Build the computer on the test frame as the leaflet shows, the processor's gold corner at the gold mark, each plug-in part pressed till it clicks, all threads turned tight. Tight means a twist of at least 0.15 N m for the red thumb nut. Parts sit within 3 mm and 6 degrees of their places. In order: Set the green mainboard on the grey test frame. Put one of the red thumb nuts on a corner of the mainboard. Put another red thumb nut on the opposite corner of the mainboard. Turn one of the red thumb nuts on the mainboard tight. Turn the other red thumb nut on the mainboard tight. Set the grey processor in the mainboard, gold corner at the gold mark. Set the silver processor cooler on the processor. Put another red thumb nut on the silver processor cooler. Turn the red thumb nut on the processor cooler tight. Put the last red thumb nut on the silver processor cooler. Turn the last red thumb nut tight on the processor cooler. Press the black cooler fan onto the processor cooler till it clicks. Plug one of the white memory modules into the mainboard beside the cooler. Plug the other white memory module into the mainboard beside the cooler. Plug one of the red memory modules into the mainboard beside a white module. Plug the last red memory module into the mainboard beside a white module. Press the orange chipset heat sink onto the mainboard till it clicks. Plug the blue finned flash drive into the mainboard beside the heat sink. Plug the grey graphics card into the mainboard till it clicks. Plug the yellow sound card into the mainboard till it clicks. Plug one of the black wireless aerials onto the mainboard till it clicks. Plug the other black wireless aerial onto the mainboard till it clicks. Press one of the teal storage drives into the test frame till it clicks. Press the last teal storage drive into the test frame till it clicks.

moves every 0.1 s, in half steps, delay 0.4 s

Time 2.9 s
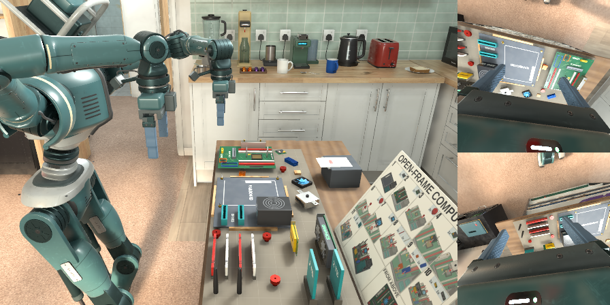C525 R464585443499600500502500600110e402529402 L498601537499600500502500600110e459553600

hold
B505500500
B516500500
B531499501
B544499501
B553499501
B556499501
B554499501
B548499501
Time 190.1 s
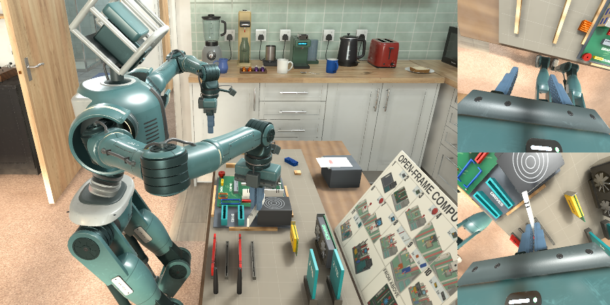C525 R523638465499600500590501457005e475578403 L486630587500600501499501400062e449578651

R515494628502566499500
R514494622500560500500
R513498616500554500500
R512510605502544499500
R511524587501534497500
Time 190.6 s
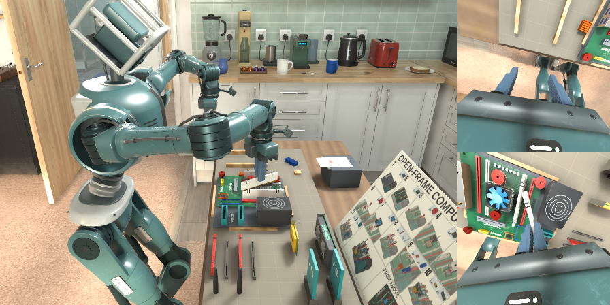C525 R527636501500600500546500411005e495573430 L487630587500600501499501400062e450578651

R509542559499524498500
R505552534500516500500
R502552512502510499500
R501544502
R501530497
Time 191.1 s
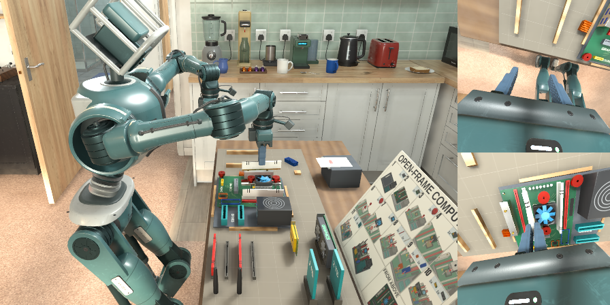C525 R531639529500600499505499400005e502573458 L486630587500600501499501400062e450578651

R500518500
R500510500
hold
hold
hold
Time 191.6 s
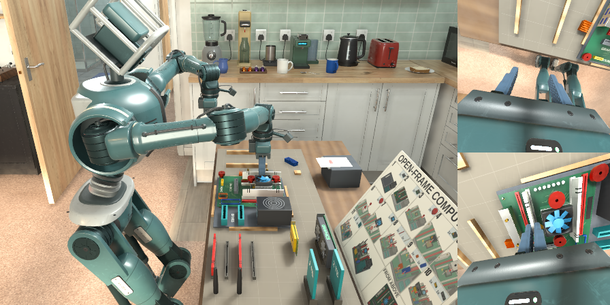C525 R531651532501600500499500400005e504579463 L487630587500600501499501400062e449578651

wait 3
R500502500
R501506497498498501500
R501508497
R499510498
R500510500
R500510500
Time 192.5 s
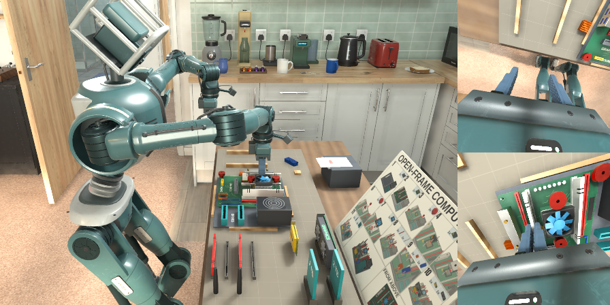C525 R531652532501600500499500400005e504580463 L486630587500600500499500400062e449578651

R500514500
R500518500501500502500
R500518500
R500522500
R500528500
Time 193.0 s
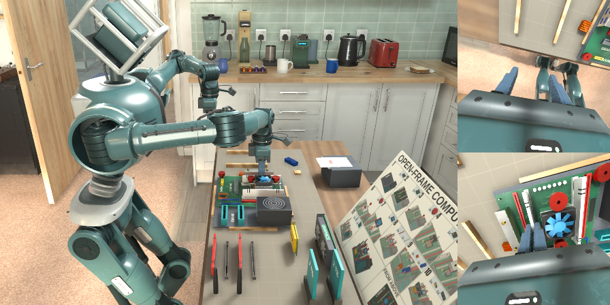C525 R531654532501600499500499400005e504581464 L486630587500600501499501400062e449578651

R500532500 L503502501
R500538500
R500542500
R500548500
R503502501
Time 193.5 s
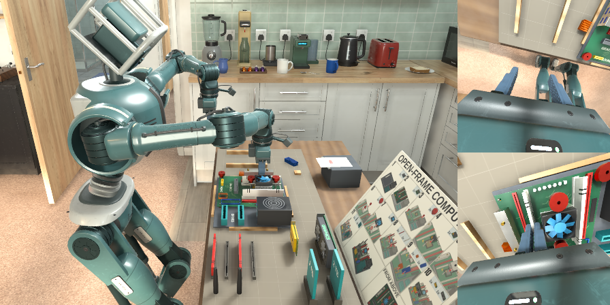C525 R531654532501600500500500400005e504582464 L486630587500600501499501400062e449578651

hold
hold
hold
hold
hold
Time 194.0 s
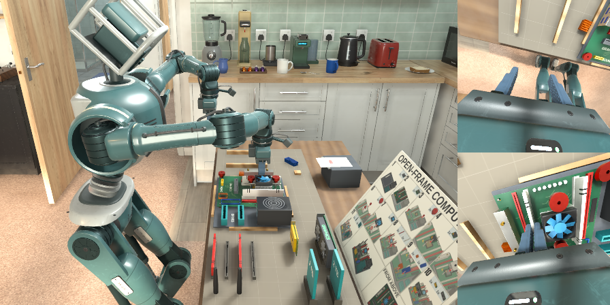C525 R531654532500600499500499400005e504582464 L486630587500600500499500400062e449578651

R500498500
R500496500
hold
hold
R500500500500500500500
hold
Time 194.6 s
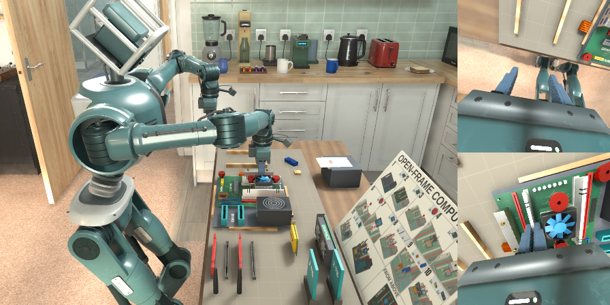C525 R531654532500600499500499400005e504582464 L487630587500600500499500400062e449578651

hold
L500502500
R500500500500500500510
R500500500500500500505
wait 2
R500490500
R500462500500498500500
R493442483501492502500
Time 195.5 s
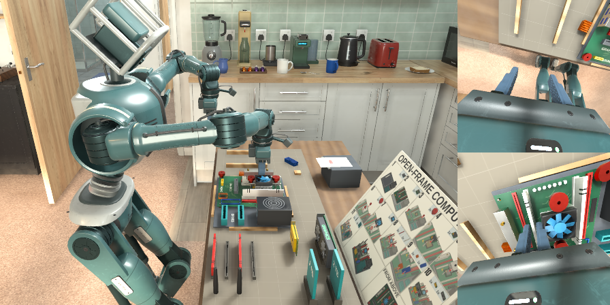C525 R531654532500600499500499400015e504582464 L486630587500600501499501400062e449578651

R477442442500478500500
R463456406500464500511
R456478390500454500500
R455494383500448500500
R454502382498442501500
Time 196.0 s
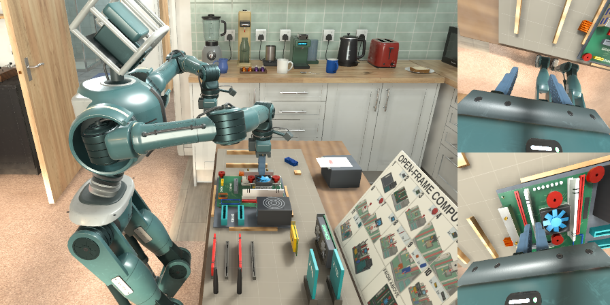C525 R531647530500600500503500400009e504578461 L486630587500600500499500400062e449578651

R451504381499436503500
R453504380499434503500
R453504380498432501500e424508394
R452504383498434501500
R453504384498436501500
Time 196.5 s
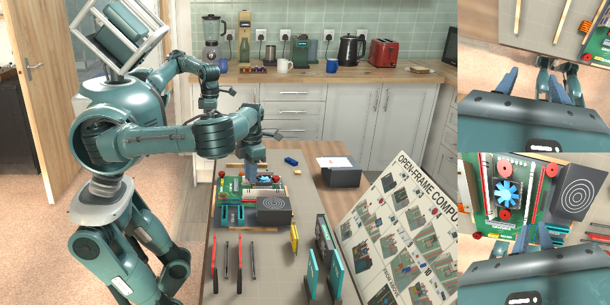C525 R519641501501600500545500411020e495574430 L487630587500600500499500400062e449578651

R456506385498440501500
R458508393498448501500
R463512406498456501500
R468520420498464501500
R473528435498474501500
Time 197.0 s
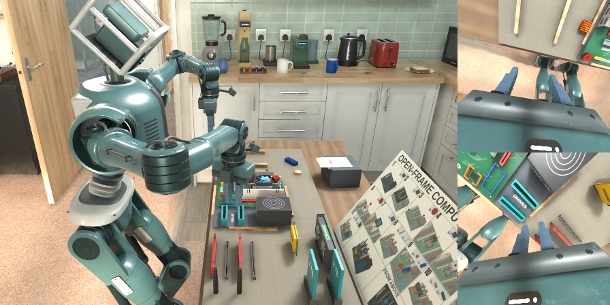C525 R506641469500600500589500454020e473578401 L486630587500600500499500400062e449578651

R481534449498480501500
R488536470498486501500
R494532485498490501500
R499524494500494500500
R501516497
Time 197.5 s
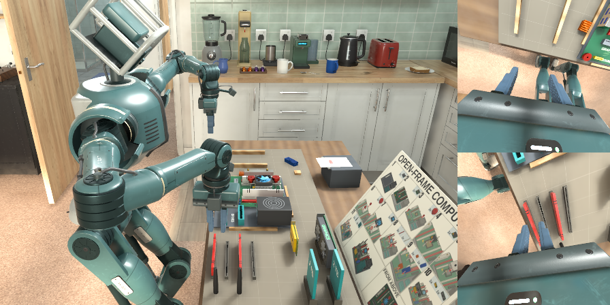C525 R496646445500600500600500491020e447586388 L486630587500600500499500400062e449578651

R500508500
hold
hold
hold
hold
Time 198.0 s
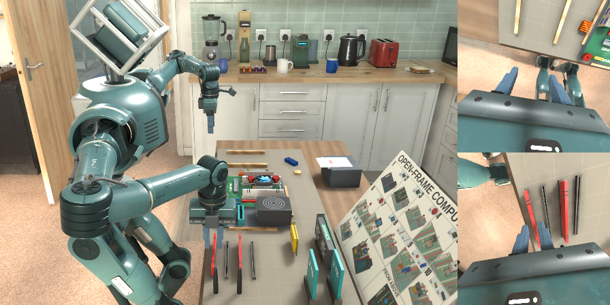C525 R494653440499600500600501500020e443589387 L486630587500600500499500400062e449578651

R499510503
R500520504
R500522504
R501516502
hold
hold
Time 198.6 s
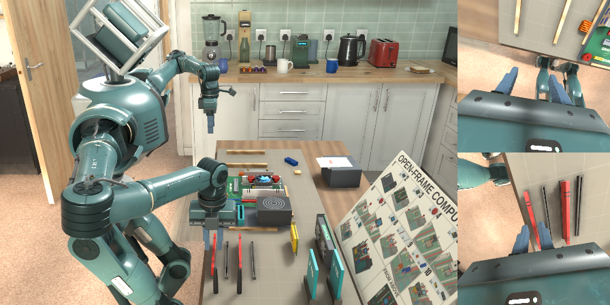C525 R494655441499600500600501500020e443589387 L486630587500600501499501400062e449578651

R500500500500500500480
hold
hold
hold
hold
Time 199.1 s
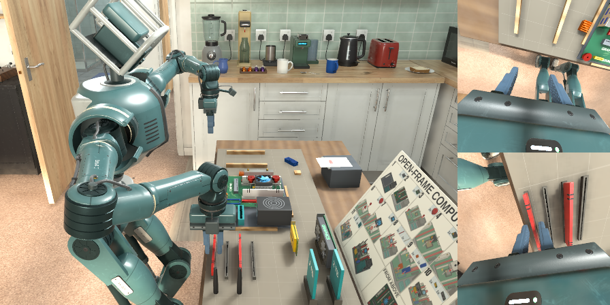C525 R494658441499600500600501500020e444589387 L486630587500600501499501400062e449578651

hold
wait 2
R501476502500504500500
R505450509500510500500
R519432535500526500500e539470513
R537430564500544500500
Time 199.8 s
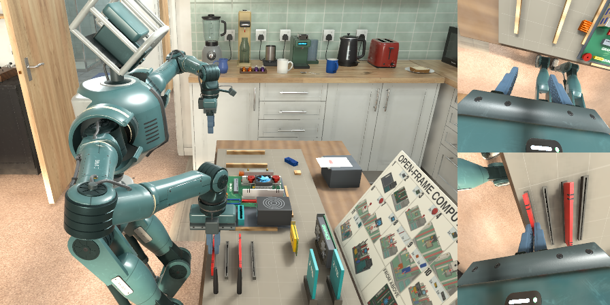C525 R494658441499600500600501500005e444589387 L486630587500600501499501400062e449578651

R551446586500558500500
R555470597501564502500
R557484601502568499500
R557490601501572497500e597472577
R555492597502572499500e583470582
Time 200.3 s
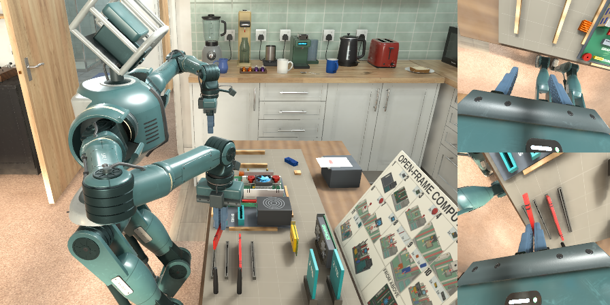C525 R500643451499600499597500474005e453584390 L486630587500600501499501400062e449578651

R554492596502572499500
R553494592500568500500
R552500590500562500500
R546512580502552499500
R541522567502544499500
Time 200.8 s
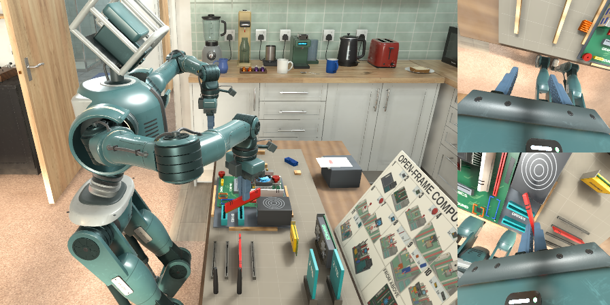C525 R516639478499600500560500420005e481575409 L486630587500600501499501400062e450578651

R531534549499534498500
R521542534499526498500
R512542518502518499500
R504536507502512499500
R501526502500506500500
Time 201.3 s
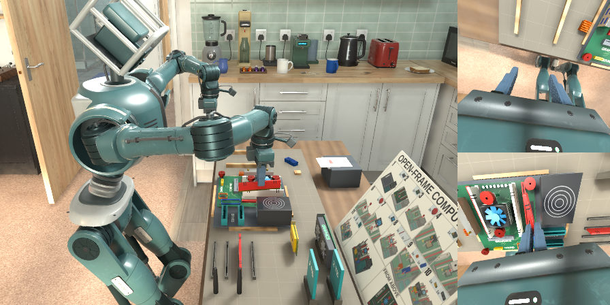C525 R529642500499600500513500401005e496574432 L486630587500600501499501400062e450578651

R500518500
R502508499500500500500
R500502500
hold
hold
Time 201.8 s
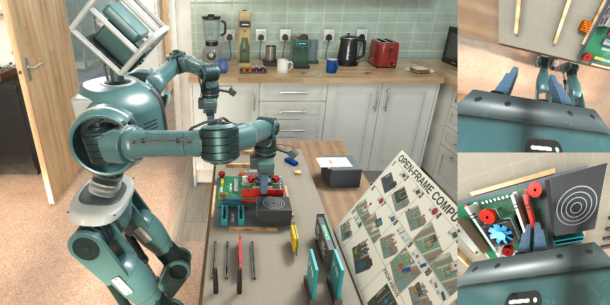C525 R531652504499600500500500400005e500579438 L486630587500600501499501400062e449578651

R500500500
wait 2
R502502499
R504504500
R503506501
R501508502
R500510500
R502510499
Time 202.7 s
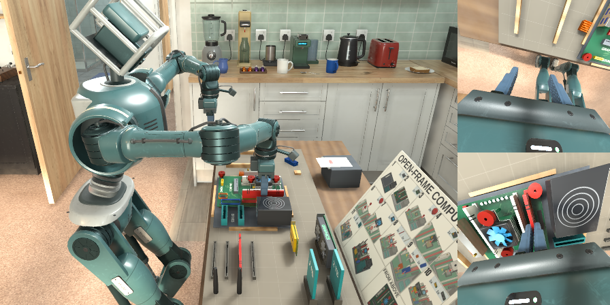C525 R531653504499600500500500400005e500580438 L486630587500600500499500400062e449578651

R500510500502500499500
R500514500
R500520500500500500500
R500524500
R499528498
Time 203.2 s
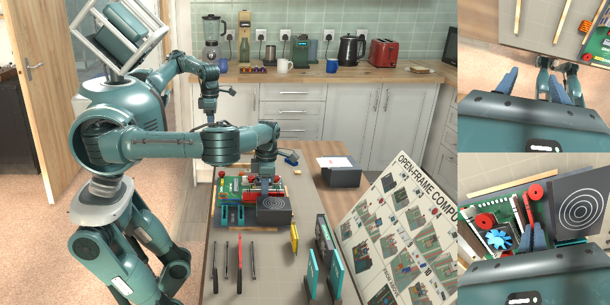C525 R532654504500600500500500400005e500581438 L486630587500600501499501400062e449578651

R499534498
R499538498
R499544498
R500546500
R503502501
hold
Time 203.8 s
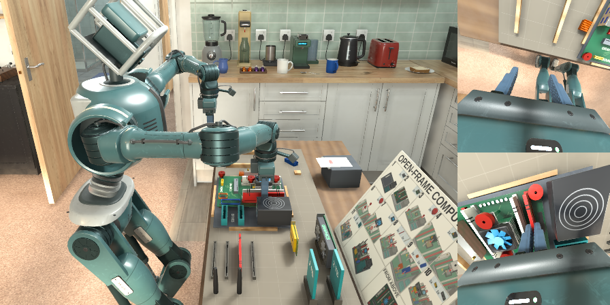C525 R532655504501600500500500400005e500581438 L486630587500600501499501400062e449578651

hold
hold
hold
hold
R500500500
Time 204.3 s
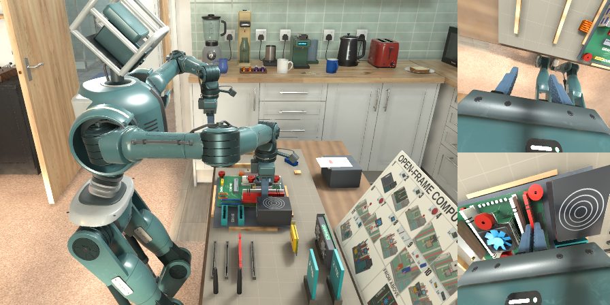C525 R532655504500600500500500400005e500581438 L487630587500600500499500400062e449579651

R500498500
R500496500 L500502500
hold
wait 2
R500500500500500500500
hold
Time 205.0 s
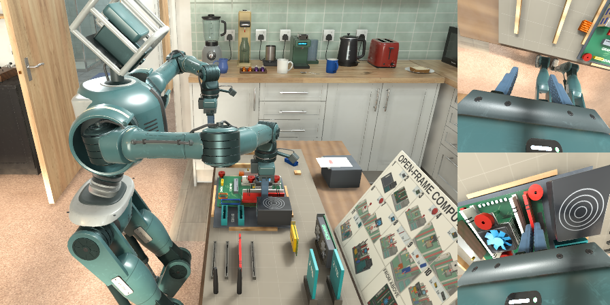C525 R532655504500600500500500400005e500581438 L487630587500600501499501400062e449578651

hold
hold
R500500500500500500510
R500500500500500500505
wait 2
R500492500
R500468500
R494450485500492500500
R484446450500472500500
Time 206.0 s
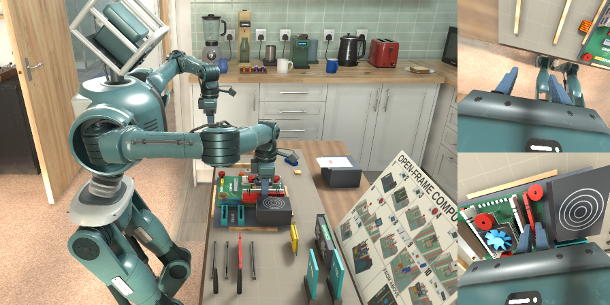C525 R532655504500600500500500400009e500581438 L486630587500600501499501400062e449578651

R473456417500452500511
R469476401500438500500
R469494401500432500500
R471500404498430501500
R473500408498428501500
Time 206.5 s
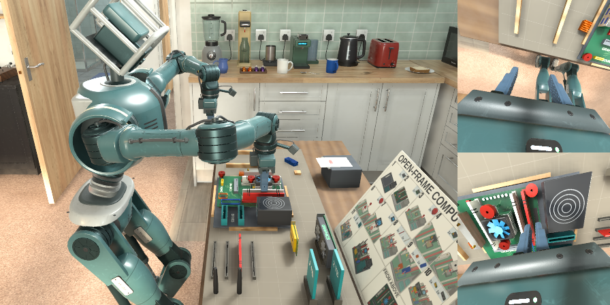C525 R530646499500600500509500400009e497577432 L486630587500600500499500400062e449578651

R473500412498430501500
R472502415498432501500e436504441
R475504416498436501500
R476508422498442501500
R478514426498448501500
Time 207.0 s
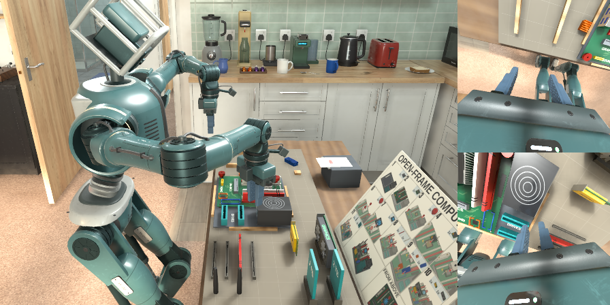C525 R522642473500600500567500426020e481578409 L486630587500600500499500400062e449579651

R479520432500454500500
R482526446500464500500
R487532459498474501500
R494532476498482501500
R498528488500488500500
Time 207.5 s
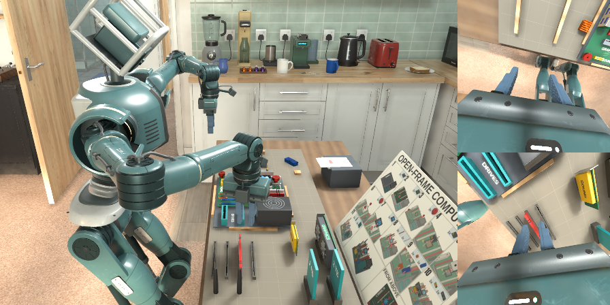C525 R514644450500600500597500475020e464582395 L486630587500600500499500400062e449579651

R499522494500492500500
R499514498
hold
hold
hold
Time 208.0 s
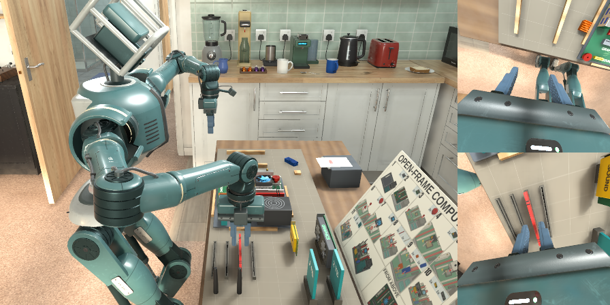C525 R511652441499600500600501498020e456586391 L486630587500600500499500400062e449579651

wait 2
R501514502
R501526502
R500524500
R500516500
R500510500
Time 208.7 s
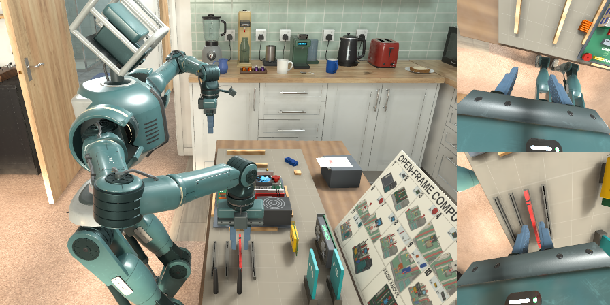C525 R511654440499600500600501499020e456587391 L486630587500600501499501400062e449579651

hold
hold
R500500500500500500480
hold
hold
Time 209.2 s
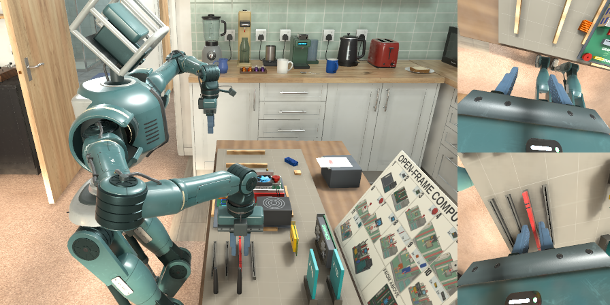C525 R511659441499600500600501499020e457588391 L486630587500600501499501400062e449579651

hold
hold
hold
hold
hold
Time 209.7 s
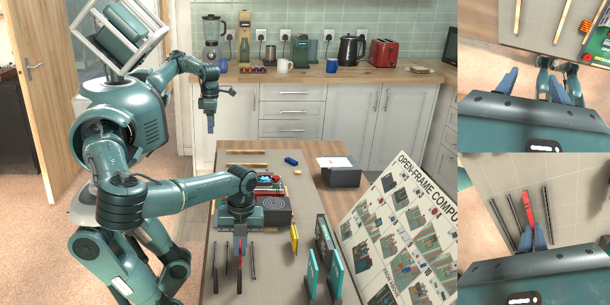C525 R511659441499600500600501499005e457588391 L486630587500600501499501400062e449579651

R500474500500502500500
R502446508500508500500
R506428536500520500500e519470510
R513424566500530500500
R519440592500538500500
R522464611500546500500
R524482615500552500500
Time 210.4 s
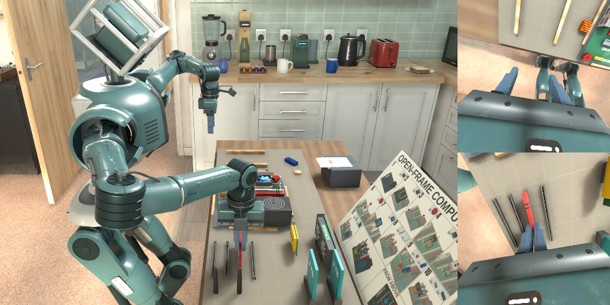C525 R511653441499600500600501497005e456587391 L486630587500600501499501400062e449579651

R524490619503556501500e584474579
R524492619503558501500e577474588
R525494616500558500500e570478594
R524494619501560497500
R524492619502560499500
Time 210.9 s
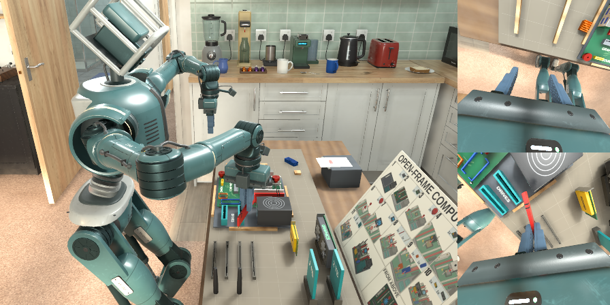C525 R517640466500600499591500459005e476578404 L486630587500600501499501400062e449578651

R523492617502558499500
R523494617500556500500
R524498610500550500500
R521504605502544499500
R518516588502536499500
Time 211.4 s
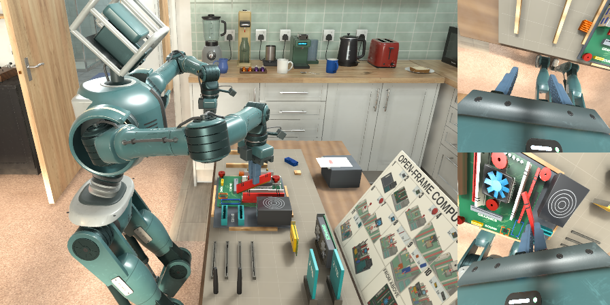C525 R524638499499600500555500417005e495573430 L486630587500600501499501400062e450579651

R517530573502528499500
R513542550499522498500
R507550530499516498500
R503546514502510499500
R502538504502506499500
